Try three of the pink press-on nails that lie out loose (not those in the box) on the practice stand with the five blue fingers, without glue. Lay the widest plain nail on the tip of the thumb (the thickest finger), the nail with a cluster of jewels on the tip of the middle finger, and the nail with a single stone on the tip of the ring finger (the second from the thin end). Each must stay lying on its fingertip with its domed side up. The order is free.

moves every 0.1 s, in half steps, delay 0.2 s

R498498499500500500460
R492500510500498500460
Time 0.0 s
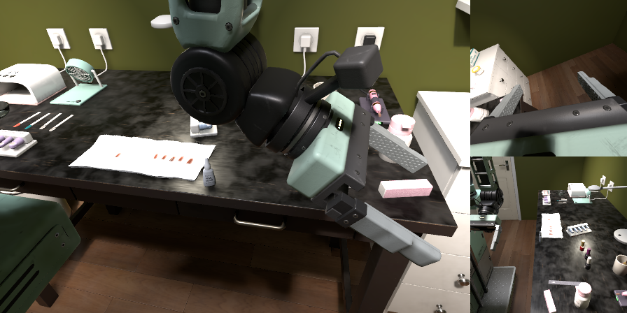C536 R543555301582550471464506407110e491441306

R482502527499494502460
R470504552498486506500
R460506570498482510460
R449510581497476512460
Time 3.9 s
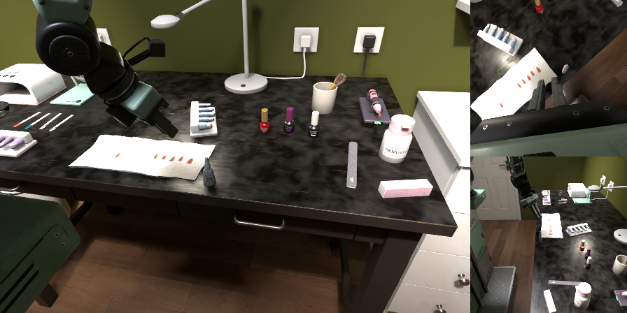C536 R462575374533586538575500434014e468444332

R463542537497464503500
R461548536497464503500
R464552535495464502500
R469550528495470502500
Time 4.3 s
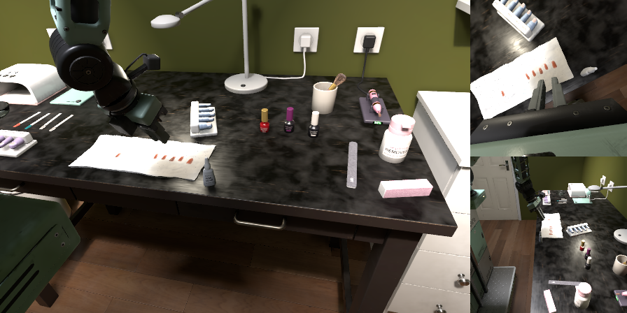C536 R455584382521588542589500455014e470453339

R473544523497478501500
R480536518499486502500
R486526512
R493514506500498500500
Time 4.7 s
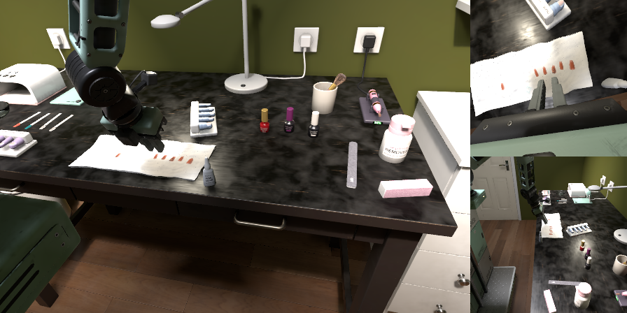C536 R448595388512590543596500473014e472463347

hold
hold
hold
R502506512
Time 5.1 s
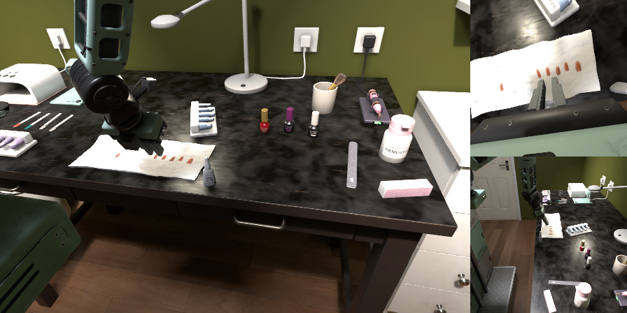C536 R447597389511590543597500475014e472467350

R505514524
R506520528
R505520526
R503522519
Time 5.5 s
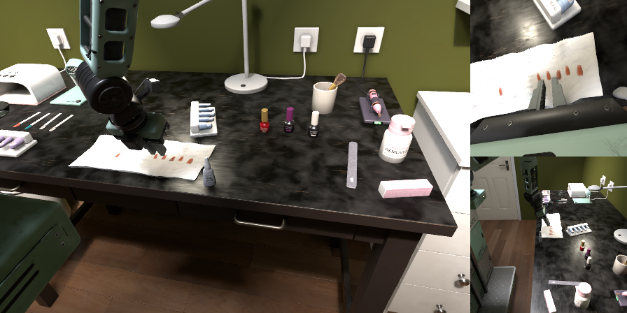C536 R448600393511590543597500475014e472468351

R502520512
R500518504
R499512502
R500506500
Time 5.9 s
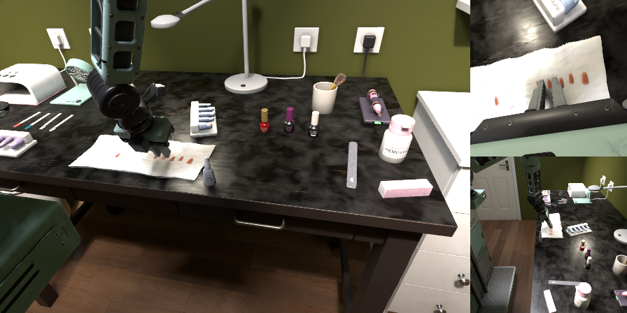C536 R449604396511590543597500475014e472473353

hold
R499500497
hold
hold
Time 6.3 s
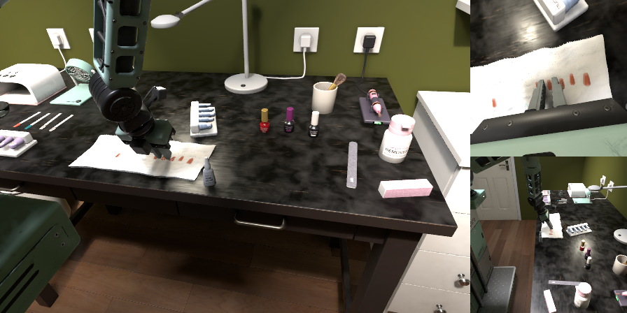C536 R449606397511590543597500475014e472475354

R499500497500500500497
hold
hold
hold
R498500499500500500497
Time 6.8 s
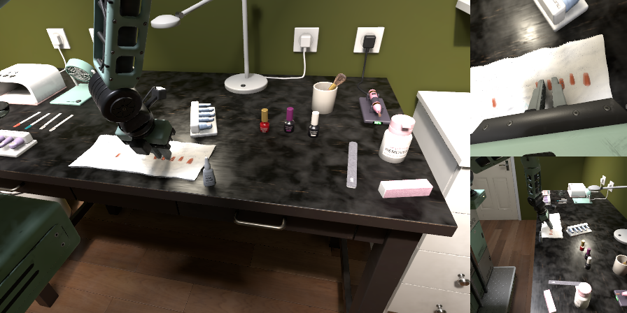C536 R449606397511590543597500475012e472475354

hold
hold
R499500497
hold
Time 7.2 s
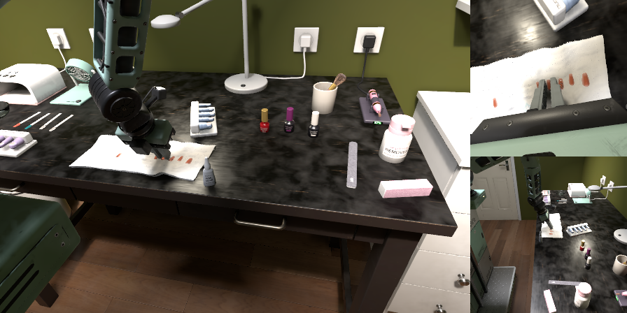C536 R449606397511590543597500475009e472475354

hold
R500484500
R502466505500502500500
R508448518499514502500
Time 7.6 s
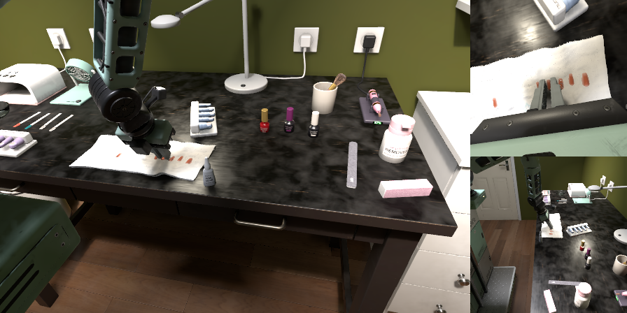C536 R449605397511590543597500475009e472475354

R514440534497528503500
R522442552496542505500e446452490
R527450565498554506500e451472499
R532464574499562508500e470500509
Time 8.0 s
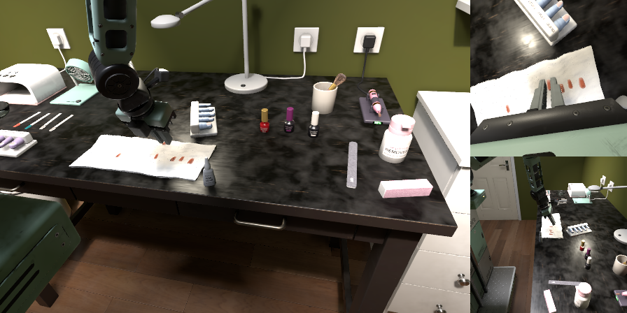C536 R452595402515590540593501463009e467466351

R534474581498568510500e493524517
R536486584498574510500e513548525
R535494582500574511500
R534500581502570512500
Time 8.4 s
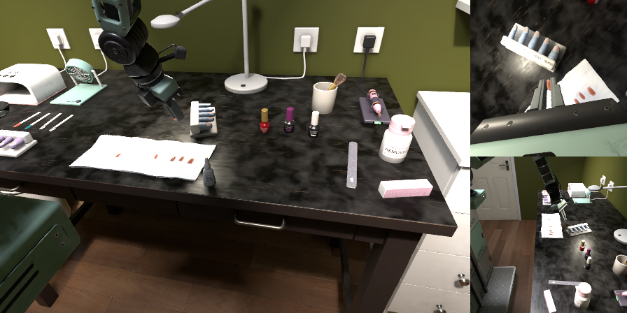C536 R459589418525592530567505426009e461465352

R532506580502564510500
R528508572503552508500
R523510564503538503500
R521508550504522502500
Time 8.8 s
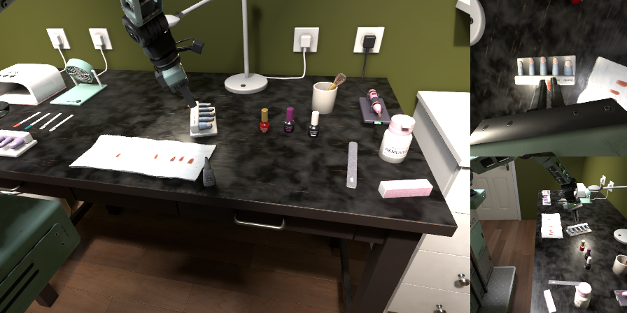C536 R466590435530594516525509404009e463479359

R514510538502510501500
R508504523
hold
R500496500
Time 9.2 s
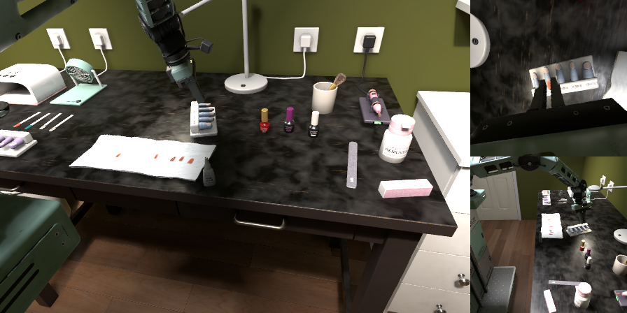C536 R470592445530595513511510401009e462492364

R501498498
hold
R503500499
R514506502498500499500
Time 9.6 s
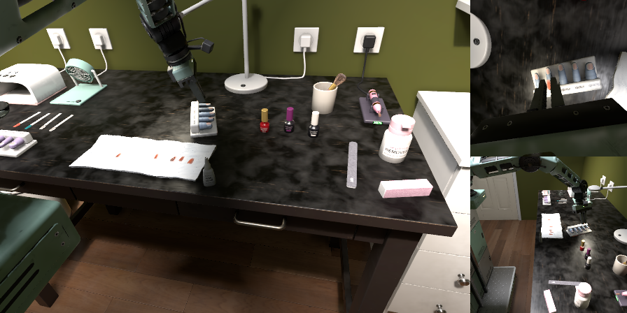C536 R470592445530594513511510401009e462494364

R527512503496500498500
R529518503496500500500
R523518503496500498500
R514518502
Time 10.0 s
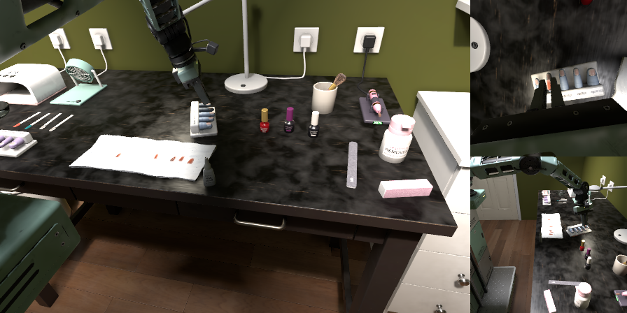C536 R474594446531595512511509401009e462496364

R508516501
R504512500
R503508499
hold
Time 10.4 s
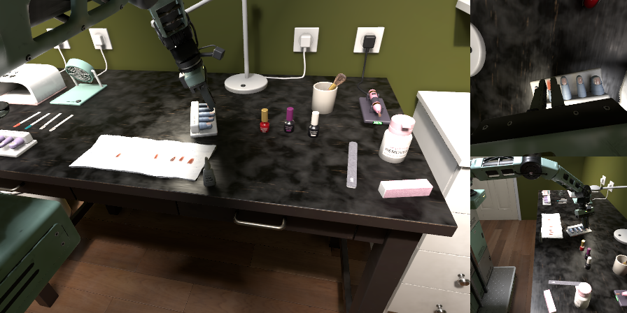C536 R477598447531595510511507401009e463502365

R499500497
hold
hold
R499500497500500500505
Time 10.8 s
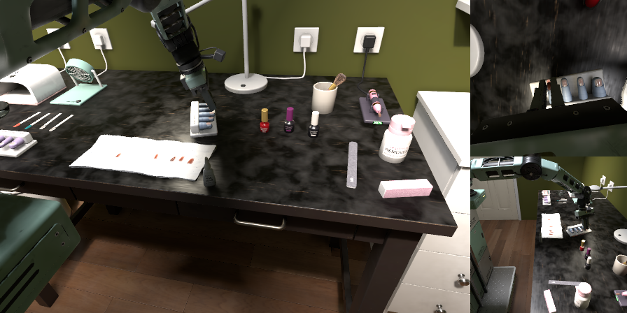C536 R477599447531594510511507401009e463503365

hold
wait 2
R498498499
R498496499
R497492497
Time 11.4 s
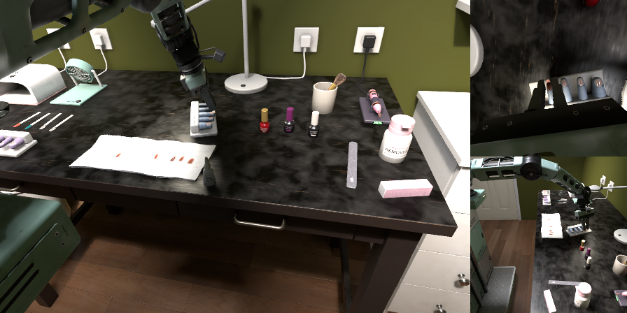C536 R477599446531595510511507401014e463503365

R496480494
R495464487500496500500
R486456466500488500500
R479456446501478498500e524410473
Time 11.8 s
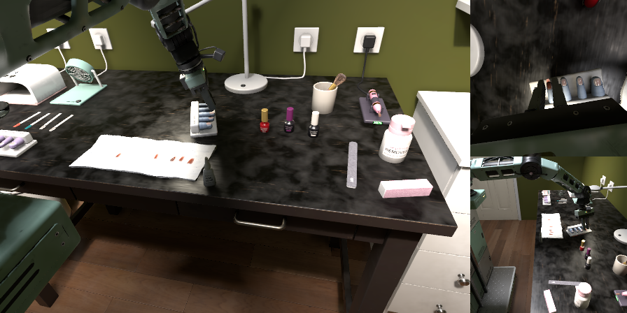C536 R477598446531595510511507401014e463501365

R473468435500470496500
R472478432500464496500
R471486434500462496500
R475490435500462496500
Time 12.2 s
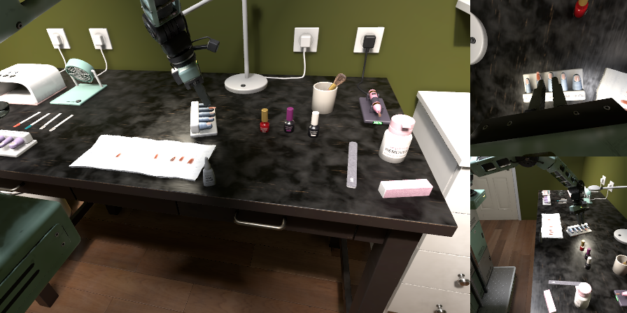C536 R473590437531594515525507403014e467485360

R473494439500462496500
R474496442500462494500
R474498444500462494500
R474502444500462496500e488464482
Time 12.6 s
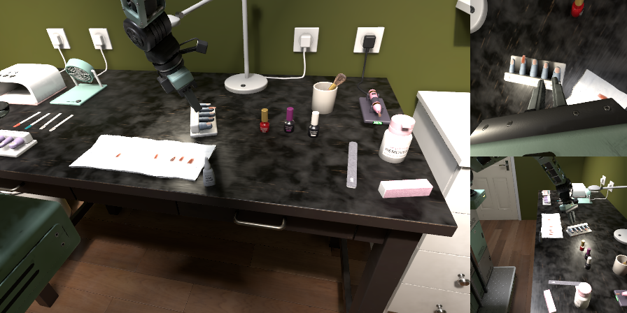C536 R468588424529593523550506414014e466471354

R474504442500462496500e492470484
R474506442502462496500
R473508439502462496500
R475512435500462496500
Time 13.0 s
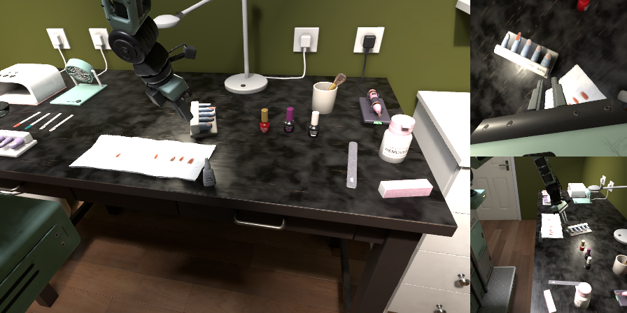C536 R463589413525592531572504431014e462463351

R471518434500462494500
R471522434500466494500
R471524438502472496500
R475522446501478498500
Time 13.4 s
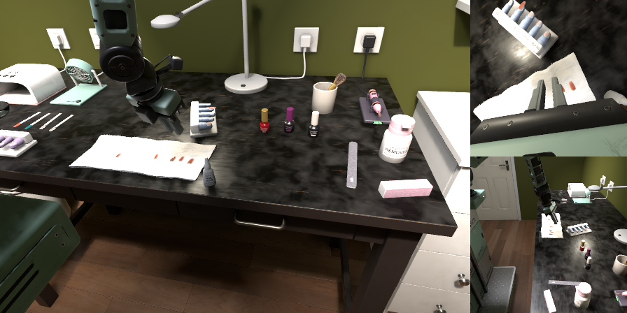C536 R458592400519591537588501452014e465461348

R483520458
R488516471
R494508484
R496500494
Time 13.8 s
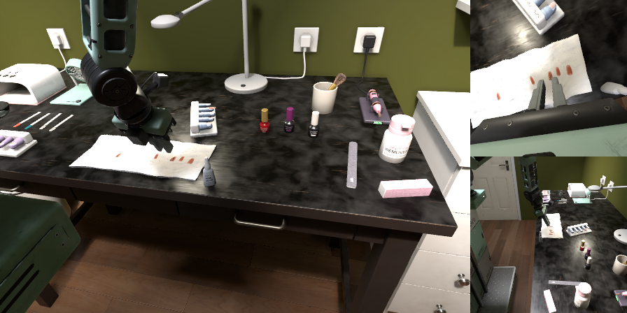C536 R453596390514590540594500467014e471464348

hold
hold
R504506510
R510514524500502500500
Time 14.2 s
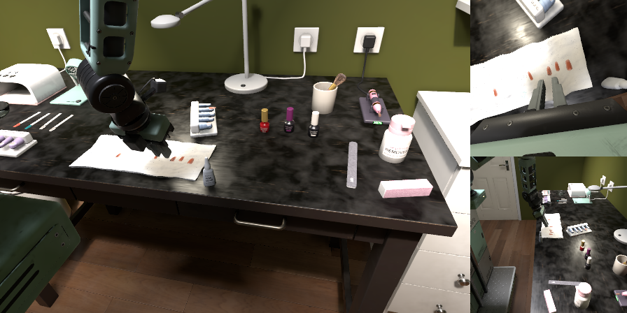C536 R452598388514590540594500467014e472466349

R512520529
R509522525500502500500
R508522516
R505520509
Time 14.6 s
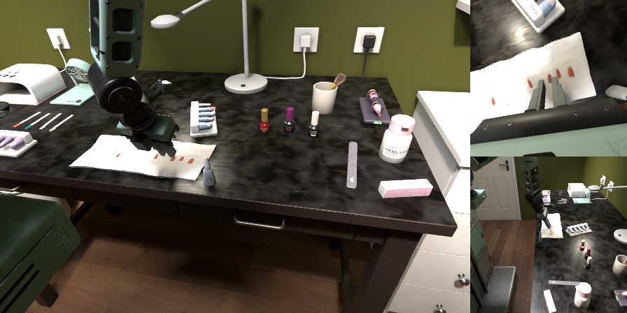C536 R454601393515590540594500466014e472468351

R502516505
R499512502
R498506499
hold
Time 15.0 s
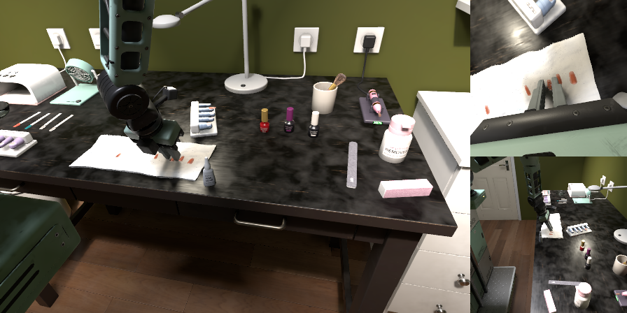C536 R455605395515591540594500465014e472473353

hold
R498502499500500500497
hold
hold
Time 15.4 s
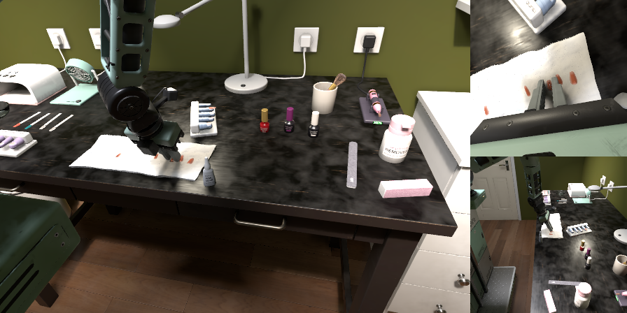C536 R455606395515590540594500465014e473473353

R498502499500500500497
hold
hold
hold
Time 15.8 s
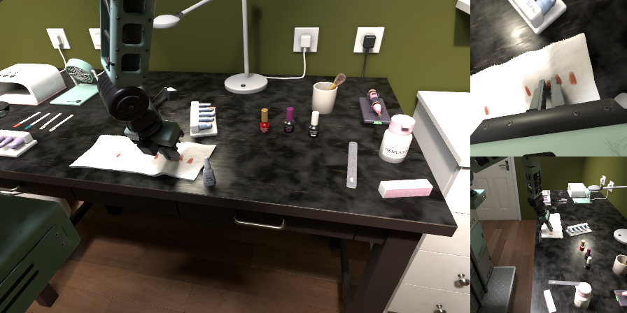C536 R455606395515590540594500465011e472473353

hold
R500484500
R500466504500504500500
R506448516500514500500
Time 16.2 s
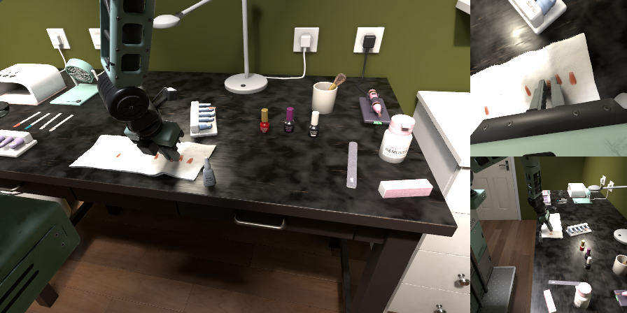C536 R455606395515590540594500465011e472473353

R511442526497528501500
R514446538497536501500e442454493
R513456542497538501500e444470499
R516468546497540501500e457488504
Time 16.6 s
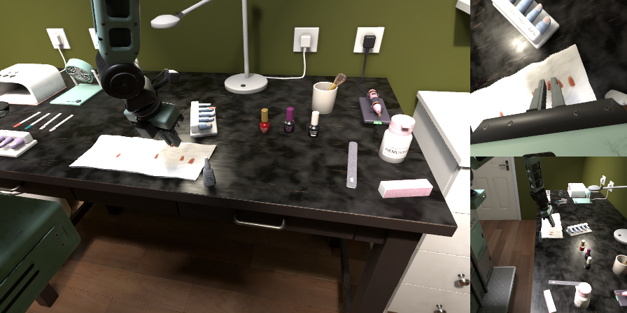C536 R457596399519591537588500453010e467465351

R516476546497540503500
R516484546497540503500
R517488544497540503500
R517492544497540503500
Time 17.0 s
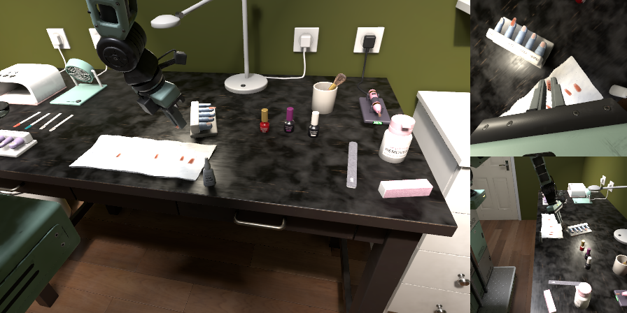C536 R461590409527592528572500431010e458462351

R517494544498540504500
R516498546498542504500
R516500546499540502500
R519502549499540502500
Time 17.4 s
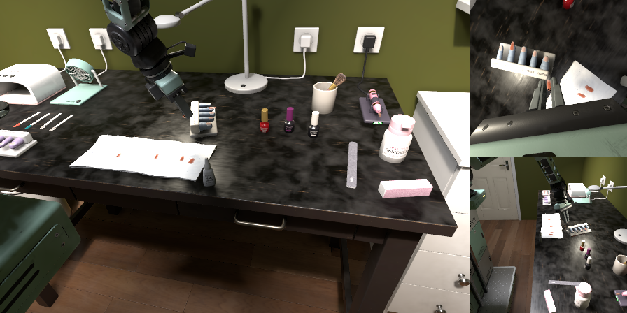C536 R464589418532593518549500413010e460467354

R517504553498538504500
R517508557500536504500
R518512555501532503500
R516512546500520500500
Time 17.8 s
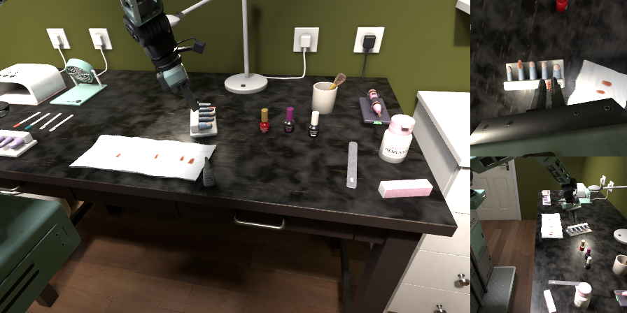C536 R468590429533594507523500403010e461478359

R512510533
R505504519
hold
hold
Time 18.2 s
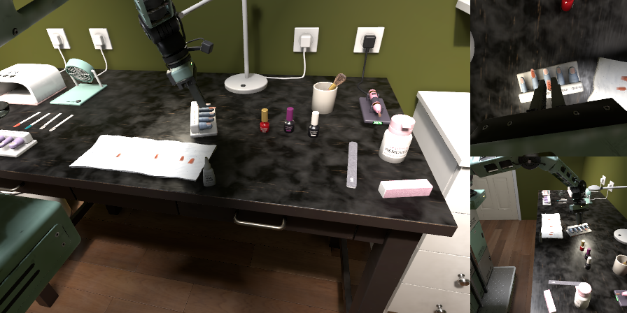C536 R471592438533594503511499401010e460491364

hold
R513504501
R525510502
R530514501
R525514502
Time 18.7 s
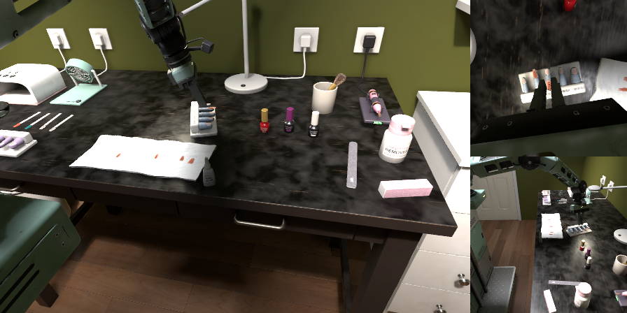C536 R471592438533594504511500401010e460492364

R518518499
R512518498
R504512500
R503508499
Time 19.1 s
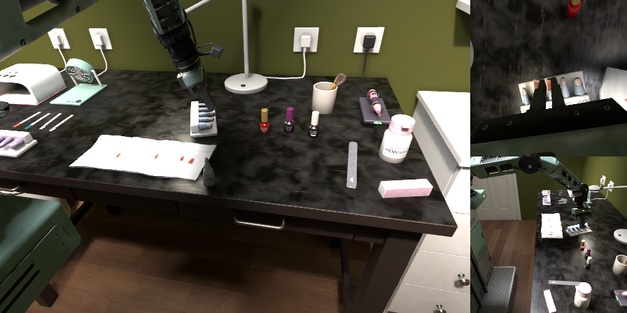C536 R477596439533594503511500401010e463496364

R501504498
hold
hold
hold
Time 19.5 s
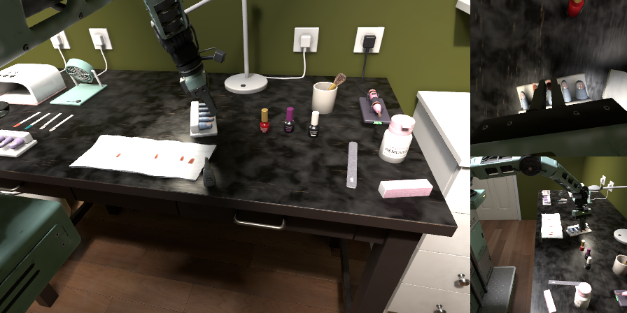C536 R478599439533594504511500401010e463498365

R498498499500500500506
hold
hold
hold
hold
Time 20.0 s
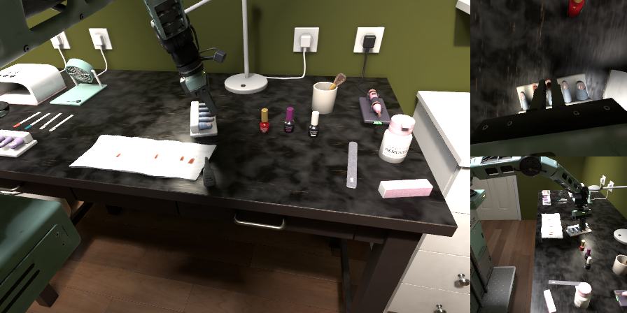C536 R478599439533594503511500401010e463498365

hold
R498490495
R497474492
R495460481502494501500e515450485
R489456459501482498500e521424474
R484460435502466496500e519402465
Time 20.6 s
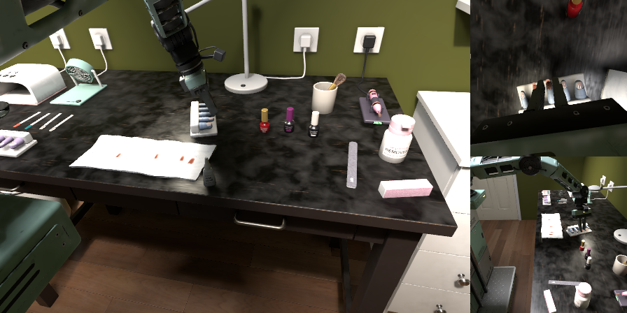C536 R478597439533594504511500401016e463496364

R477468415502448496500
R473480402502438496500
R473492398502432496500
R473500404500434496500
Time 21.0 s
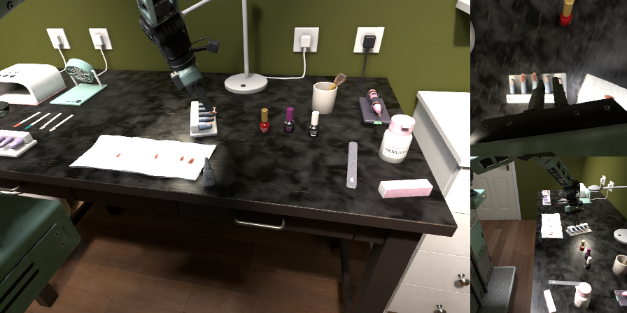C536 R475589427533594512534501406016e466477357

R476504417500442496500
R478508428501450498500
R479514426500452500500e534484475
R480520422501452498500e584504470
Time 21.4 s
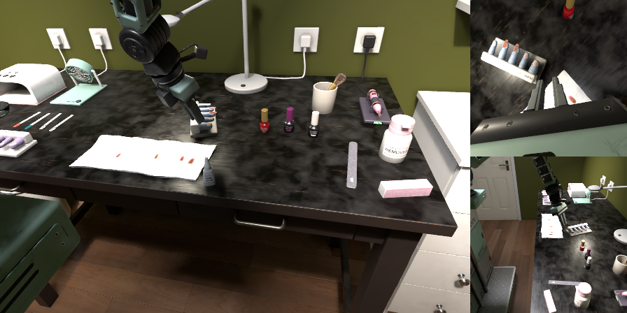C536 R470589409527592527572500430016e462461350

R481524425503454499500e595518470
R479526435504462500500
R483524447503474499500
R486522460
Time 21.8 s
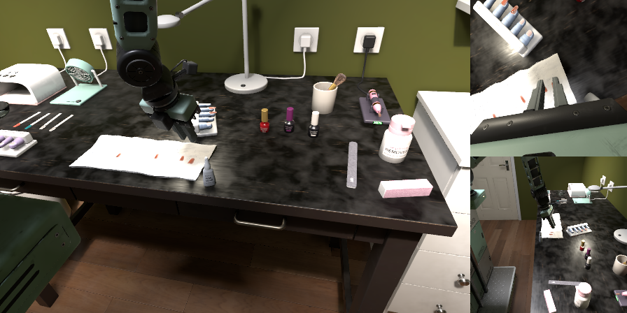C536 R466593393517592535591499458016e474460344

R492516473500496500500
hold
hold
hold
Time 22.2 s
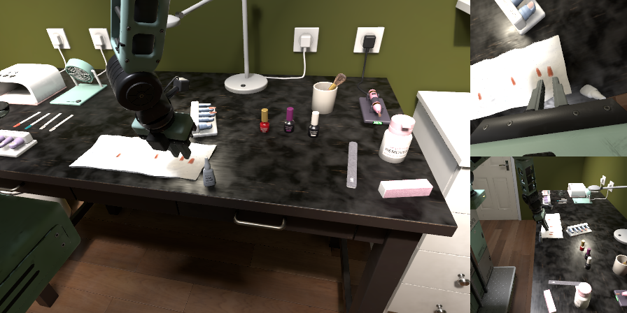C536 R464598385513592538595500469016e482465343

R504506512500498500500
R510514524500496500500
R512520529500496500500
R511520526500496500500
